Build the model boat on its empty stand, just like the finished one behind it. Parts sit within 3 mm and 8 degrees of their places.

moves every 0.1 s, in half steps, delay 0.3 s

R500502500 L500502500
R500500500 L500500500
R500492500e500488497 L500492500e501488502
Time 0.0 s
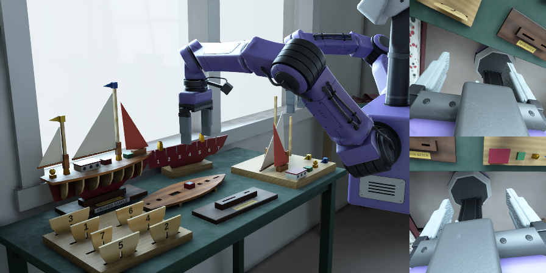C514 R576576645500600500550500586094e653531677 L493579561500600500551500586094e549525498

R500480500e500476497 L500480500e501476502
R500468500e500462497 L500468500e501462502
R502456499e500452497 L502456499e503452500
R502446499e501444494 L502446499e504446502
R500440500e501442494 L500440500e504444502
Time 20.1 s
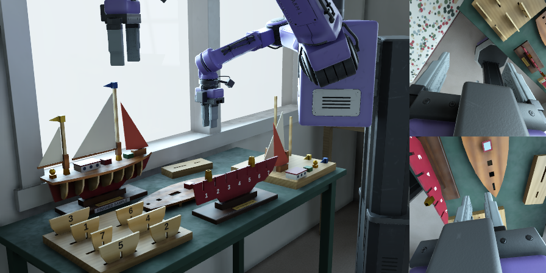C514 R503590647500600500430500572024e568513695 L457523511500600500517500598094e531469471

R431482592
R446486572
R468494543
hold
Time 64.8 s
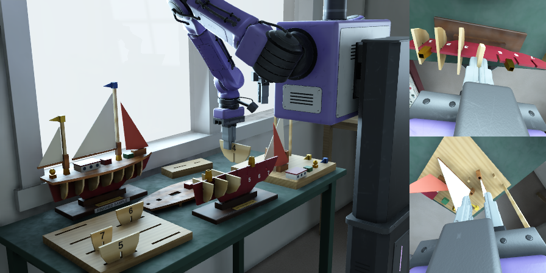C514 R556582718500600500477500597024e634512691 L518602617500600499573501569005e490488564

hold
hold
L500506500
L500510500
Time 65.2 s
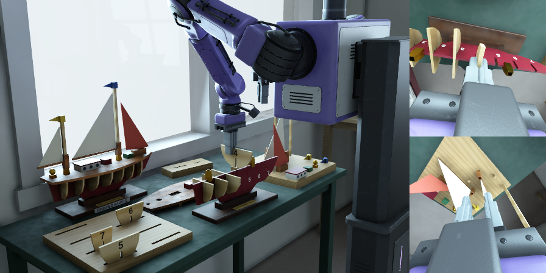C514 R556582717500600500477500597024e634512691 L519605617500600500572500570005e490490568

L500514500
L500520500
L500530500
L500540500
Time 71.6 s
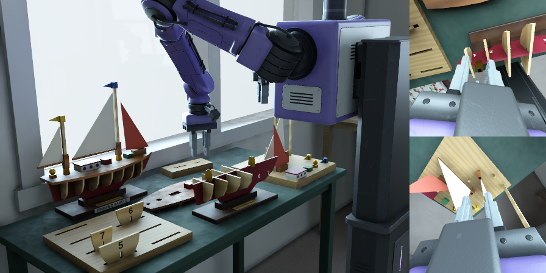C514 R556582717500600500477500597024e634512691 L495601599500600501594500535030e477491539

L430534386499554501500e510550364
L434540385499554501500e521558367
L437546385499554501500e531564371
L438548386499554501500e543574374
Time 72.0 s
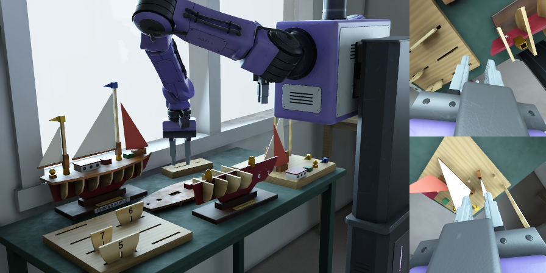C514 R556582717500600500477500597024e634512691 L479603579500600501600500500030e474496515

L447546397499548501500e546576393
L455540411497542500500e549578408
L463536424497536500500e546560430
L460540421497540500500e528502463
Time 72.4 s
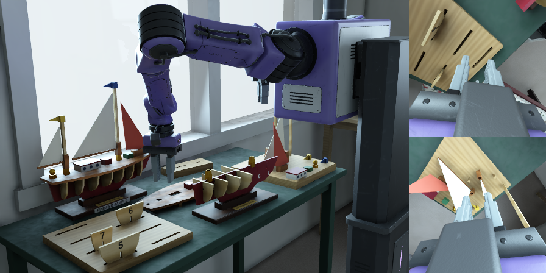C514 R556582717500600500477500597024e634512691 L469609560500600501595500469030e479507493

L454546410499544501500e510446498
L444550394499546501500e496414524
L440548387499540501500e492422531
L445544399499528501500e490444530
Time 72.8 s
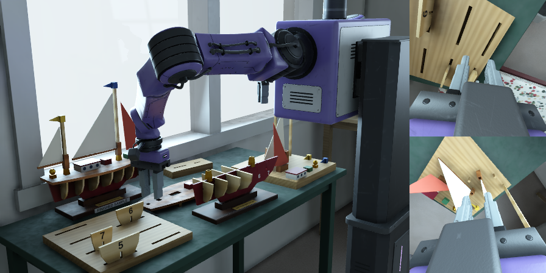C514 R556582717500600500477500597024e634512691 L462616546501600501585500447030e486518480

L457538421e490468524
L474526449e493484516
L486514475e497488509
Le499490507
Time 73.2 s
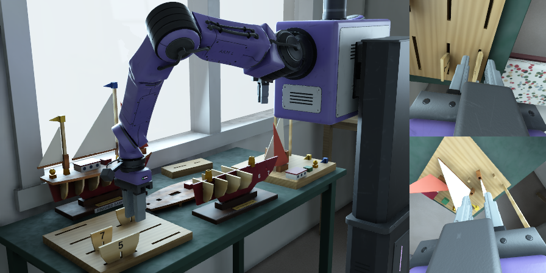C514 R556582717500600500477500597024e634512691 L453623529501600500572500431030e485507483

hold
hold
hold
hold
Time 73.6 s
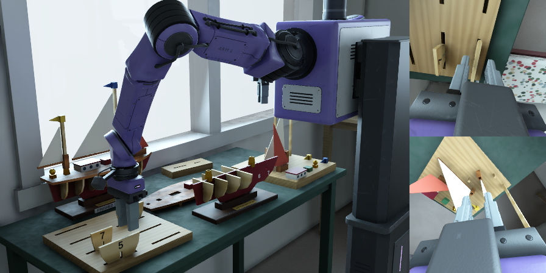C514 R556582717500600500477500597024e634512691 L450625524500600500571500430030e484505485

hold
L500504503
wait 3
L500514500e494498509
L501528501e489504514
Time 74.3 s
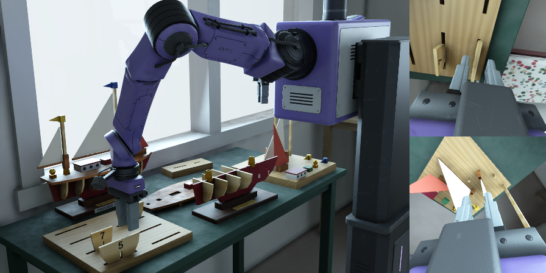C514 R556582717500600500477500597024e634512691 L450626524500600500571500430030e484506486

L501548501e485522513
L501558501e489540503
L499554501e494544494
L500544500e499534493
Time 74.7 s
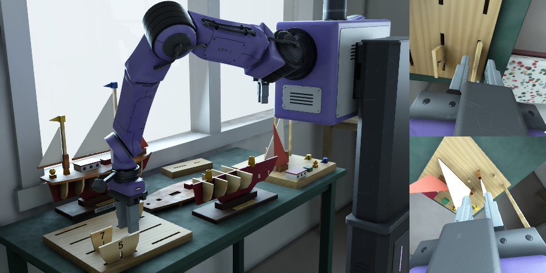C514 R556582717500600500477500597024e634512691 L451628524500600500571500430030e483506486

Le501520493
L500514500
hold
L499504501501500501470
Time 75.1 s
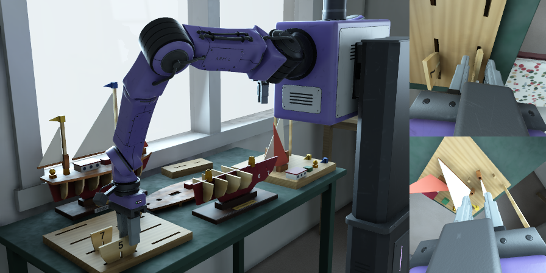C514 R556582717500600500477500597024e634512691 L451635524501600500571499430030e482514486

L499504501
hold
hold
hold
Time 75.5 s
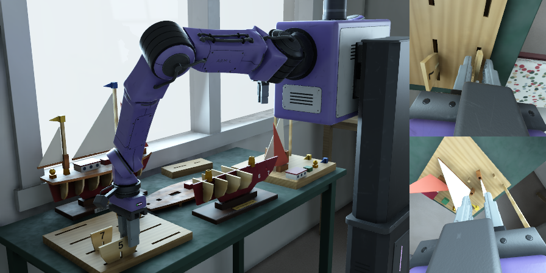C514 R556582717500600500477500597024e634512691 L450637524500600500571500430007e482515486

hold
hold
hold
L499506501
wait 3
L499496501
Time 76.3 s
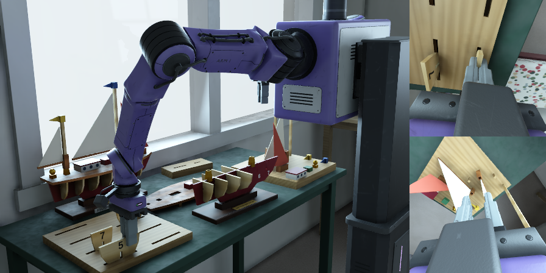C514 R556582717500600500477500597024e634512691 L451637524500600500571500430005e482515485

L499484501
L500470503
L500458503
L500446503499494499500
L504438507499486499500e509428517
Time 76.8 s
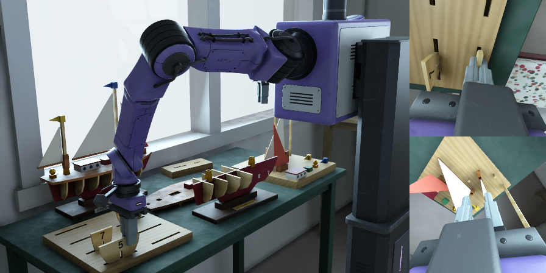C514 R556582717500600500477500597024e634512691 L450636524500600501571501430005e482514485

L513434532499472499500e507424527
L526436559500460500500e502428541
L539450589500452500500e491436561
L552468607500448500500e481450579
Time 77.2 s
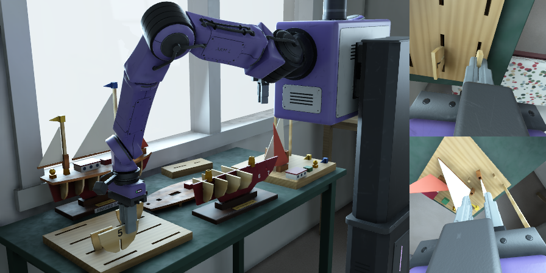C514 R556582717500600500477500597024e634512691 L451627525500600500573500432005e482505488

L562498611500448500500e471468595
L565524605500452500500
L559536586501468499500
L549536565
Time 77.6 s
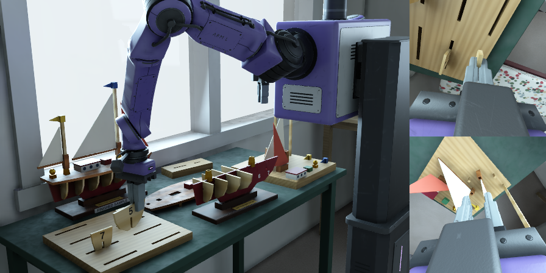C514 R556582717500600500477500597024e634512691 L456618537499600500588501452005e481494497

L530526538
hold
hold
hold
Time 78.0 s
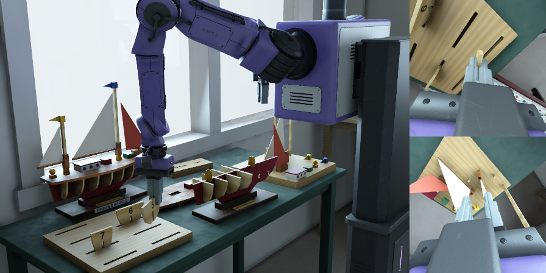C514 R556582717500600500477500597024e634512691 L465621551499600499596500472005e476493515

hold
hold
hold
hold
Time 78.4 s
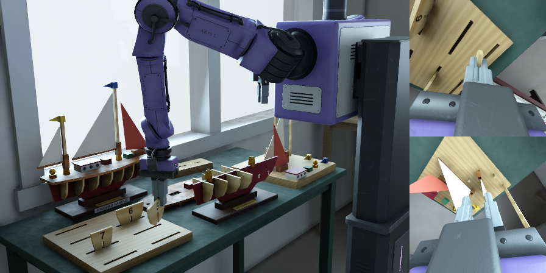C514 R556582717500600500477500597024e634512691 L468623555500600500596500472005e475494518

L501500499
hold
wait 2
B499500499
B492500489
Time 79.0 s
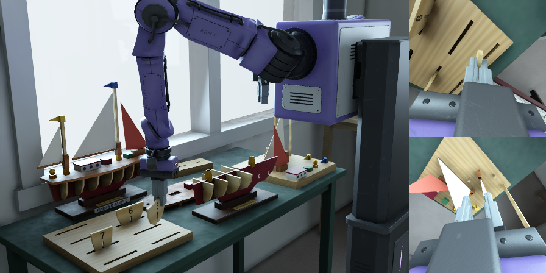C514 R556582717500600500477500597024e634512691 L468623555500600500596500472005e475494517

L500502500 B481500472
R507500498 L503500500 B470501456
B468501452
B474501461
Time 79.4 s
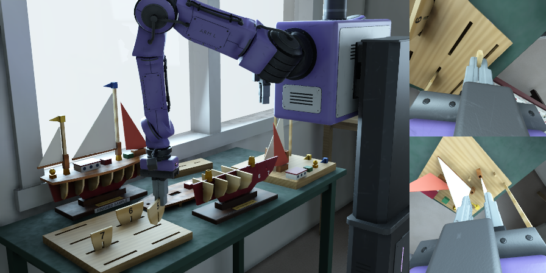C514 R559582717501600500479500598024e636512690 L468623556500600500596500471005e475494518

B486500481
hold
R482508504
hold
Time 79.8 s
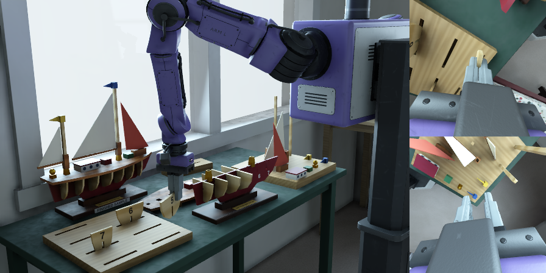C514 R587581712499600500490500599024e660512676 L478622562499600500592501460005e479494525

L504500498
R510498497
hold
hold
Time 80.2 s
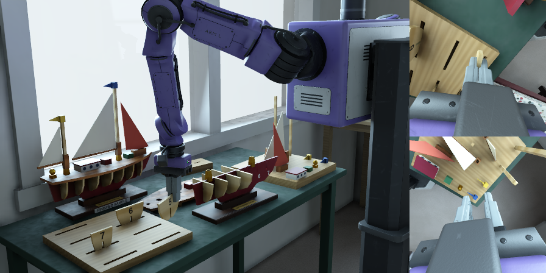C514 R586582712500600500490500600024e661512675 L477623563500600500591500460005e480494525

hold
hold
hold
R503502500
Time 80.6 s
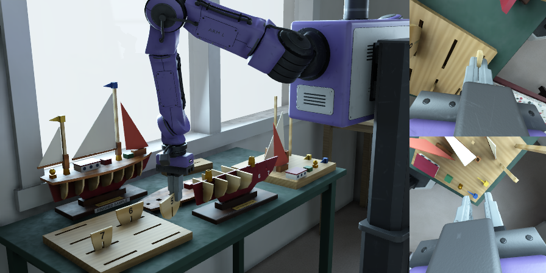C514 R587582711500600500490500600024e661512675 L478623562500600500592500460005e480494524

hold
L500492500
L500472503
L507448510500498500500
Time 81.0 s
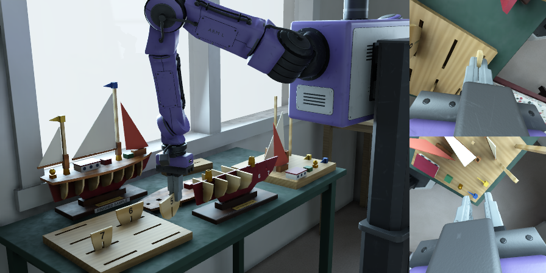C514 R587582711500600500490500600024e661512675 L478622562500600500592500460005e480494524

L522430531500492500500
L536422552500480500500e532442507
L546422572500464500500e537440527
L555424583498450499500
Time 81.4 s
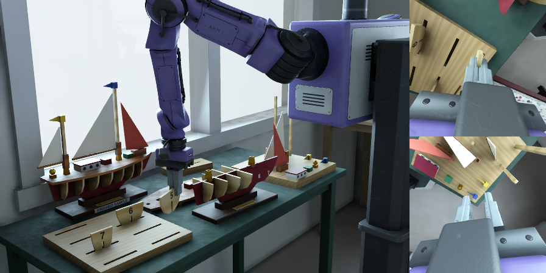C514 R587582712500600500490500600024e661512675 L478617563500600500592500460005e481491523

R500502500 L557428590498442499500
L562434594501438498500
L566442596501438498500
L570454600501438498500e553462572
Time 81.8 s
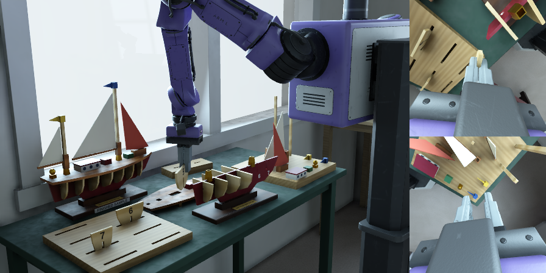C514 R587582712500600500490500600024e661512675 L484605573499600500597501476005e487481527

L575468601501438498500e555472581
L579486601501438498500e557484590
L582504601501438498500e562494601
L583522599501438498500e566508606
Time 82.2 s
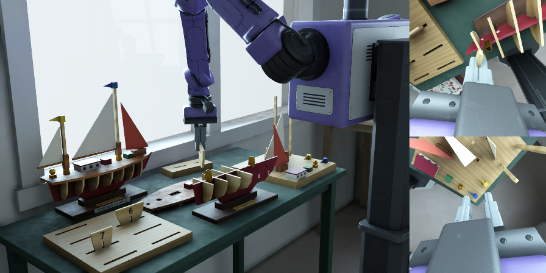C514 R587582711500600500490500600024e661512675 L497593591500600500599501517005e496473540

L584538595501438498500e569520609
L583550592502446501500e568532603
L580556590502460501500e562542594
L573554582503476500500e551544578
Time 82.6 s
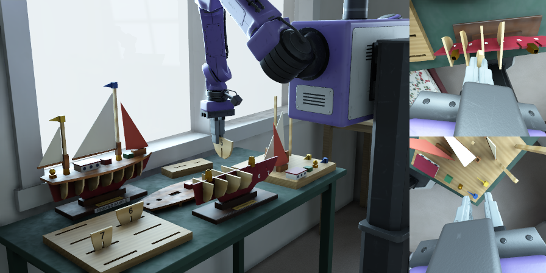C514 R587582711500600500490500600024e661512675 L510594608500600499586500551005e507471557

L560546567
L541534545
L522520524
hold
